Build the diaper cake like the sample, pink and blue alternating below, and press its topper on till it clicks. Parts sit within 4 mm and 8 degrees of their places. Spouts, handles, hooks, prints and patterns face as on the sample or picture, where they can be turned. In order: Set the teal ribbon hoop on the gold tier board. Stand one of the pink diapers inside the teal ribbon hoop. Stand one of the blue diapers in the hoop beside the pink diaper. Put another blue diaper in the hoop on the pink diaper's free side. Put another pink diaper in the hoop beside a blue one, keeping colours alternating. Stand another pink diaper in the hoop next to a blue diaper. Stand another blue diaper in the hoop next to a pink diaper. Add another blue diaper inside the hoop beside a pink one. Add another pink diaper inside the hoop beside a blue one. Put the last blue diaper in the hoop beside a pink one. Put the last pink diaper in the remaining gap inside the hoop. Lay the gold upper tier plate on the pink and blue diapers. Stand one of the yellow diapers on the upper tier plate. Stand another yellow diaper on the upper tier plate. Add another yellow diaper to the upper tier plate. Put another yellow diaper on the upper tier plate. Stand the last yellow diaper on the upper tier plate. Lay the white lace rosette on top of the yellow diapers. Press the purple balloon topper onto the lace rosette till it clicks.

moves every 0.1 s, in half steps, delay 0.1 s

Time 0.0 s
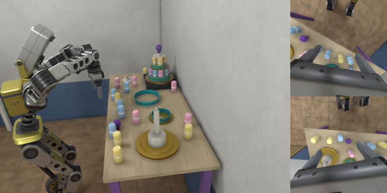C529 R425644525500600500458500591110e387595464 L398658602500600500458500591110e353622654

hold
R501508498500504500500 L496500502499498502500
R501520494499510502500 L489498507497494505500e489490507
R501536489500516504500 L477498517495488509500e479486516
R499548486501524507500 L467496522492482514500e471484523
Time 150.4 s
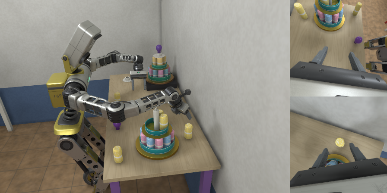C529 R548684519541584536566500425068e458642471 L477676592499577436400500502068e430645677

R535546524512482486500 L424524569500520500500
R519538515509488492500 L423524571502520501500
R508532507505494496500 L426524570502520501500
R503524502 L426524570499518502500
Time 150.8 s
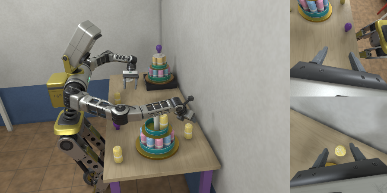C529 R554694523542577547574500433068e461650478 L460681608490577437401501516068e413647688

R502518501501498498500 L423524571499518502500
L423524571500520500500
L428526567502520501500
R500500500 L435530562502518501500
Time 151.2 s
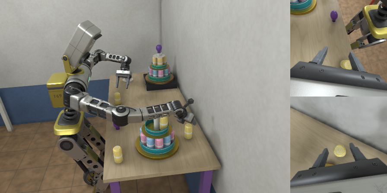C529 R554697524543576549575500434068e461652479 L443686623481576438405501530068e393645693

L445532552500514500500
L465532533499510502500
L484530516502506501500
L496528507502504501500
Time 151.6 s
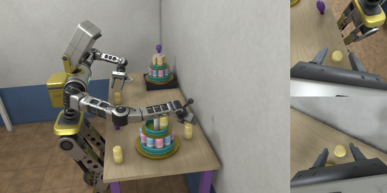C529 R554697524543576548575500434068e461652479 L433693633475576440408500539068e381642694

L499522502
L500512500
hold
hold
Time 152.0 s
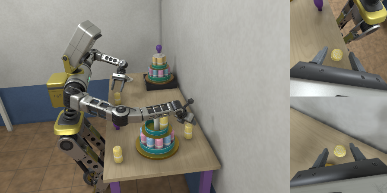C529 R554697524543576548575500434068e461652479 L432697633474576441408500540068e382643694

hold
R500510500
R499522502
R501534503
R501536503
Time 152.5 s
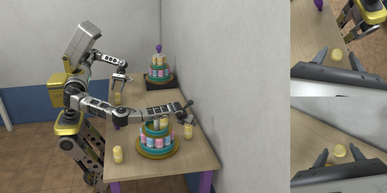C529 R554700524543576548575500434068e461653479 L432697633474577441408500540068e382643694

R499532502
R500524500
R500520500
R500514500
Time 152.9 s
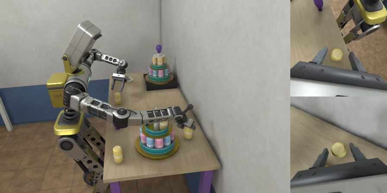C529 R554706524543576548575500434068e461656481 L433697633474577441408500540068e382643694

R500508500
hold
hold
R500500500499502502474
hold
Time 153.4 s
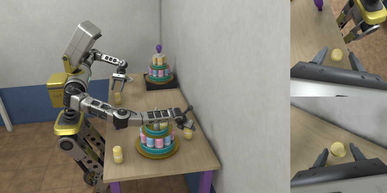C529 R554708524543576548575500434068e461657481 L433697633474577441408500540068e382643694

R500500500500500500500
R500500500
R500498500500500500496
R500484500
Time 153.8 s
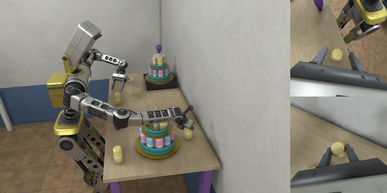C529 R554708524542577548575500434044e461657481 L433697633474577441408500540068e382643694

R498466499
R493448492500496500500
R485436482500490500500
R473426466500488500500
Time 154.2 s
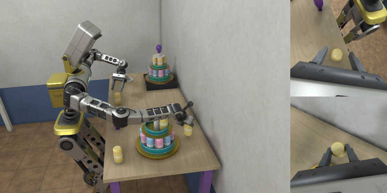C529 R553699523541577549576500435044e461654479 L433697633474577441408500540068e382643694

R461424455500486500500
R454424447500486500500
R454428444502486501500
R451430445502484501500
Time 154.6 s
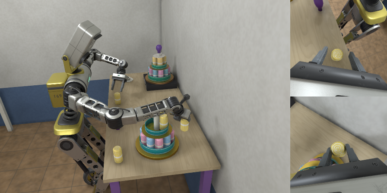C529 R545683512537577552582499443044e456648468 L433697633474577441408500540068e382643694

R451430445500484500500
R447430447500486500500
R445428451500486500500
R440430459499486502500
